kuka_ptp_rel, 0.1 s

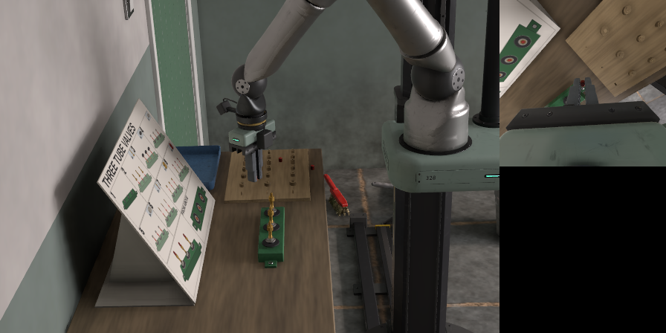R joints 43 34 -41 122 37 37 15, 129 -415 80, 0 0 -100, -81 59 0, 8. Torso joints 521. Base. Camera 1824 -294 893, -90 -7 -42, -5 100 -6

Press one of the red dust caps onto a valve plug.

PTP_REL {A1 -2.68, A2 -0.38, A3 0.34, A4 -0.35, A5 -0.94, A6 0.17, A7 1.29}
GRIP(0.3)
